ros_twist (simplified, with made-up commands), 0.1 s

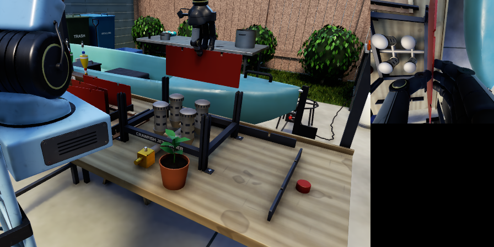R 756 136 356, 15 3 -99, 96 24 16, 0, tips 0 -12 175, 30 8 177, 0 9 178, -30 9 177. Base. Camera -96 -614 544, 65 63 -42, 71 -71 3

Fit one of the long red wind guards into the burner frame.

twist: {linear: {x: 0.004, y: -0.002, z: -0.040}, angular: {x: 0.00, y: 0.00, z: -0.09}}
gripper: {position: 0.000}
thumb: {thumb_x: 0.000, thumb_y: 0.000, thumb_z: 0.000}
index: {index_x: 0.000, index_y: 0.000, index_z: 0.000}
middle: {middle_x: 0.000, middle_y: 0.000, middle_z: 0.000}
ring: {ring_x: 0.000, ring_y: 0.000, ring_z: 0.000}
cmd_vel: {linear: {x: 0.000, y: 0.000}, angular: {z: 0.00}}
